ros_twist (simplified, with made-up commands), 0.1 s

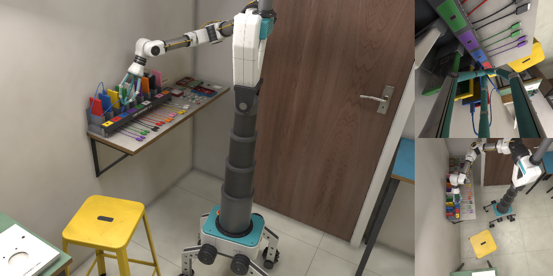R 631 -48 954, 21 45 -87, -42 84 34, 0, tips 0 -1 199, 5 4 201, -5 4 201. Base. Camera -278 1327 1737, 27 -81 -52, -94 -34 4

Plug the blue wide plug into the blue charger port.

twist: {linear: {x: -0.002, y: -0.005, z: -0.011}, angular: {x: 0.00, y: 0.00, z: 0.00}}
gripper: {position: 0.039}
thumb: {thumb_x: 0.000, thumb_y: 0.000, thumb_z: 0.000}
index: {index_x: 0.000, index_y: 0.000, index_z: 0.000}
middle: {middle_x: 0.000, middle_y: 0.000, middle_z: 0.000}
cmd_vel: {linear: {x: 0.000, y: 0.000}, angular: {z: 0.00}}
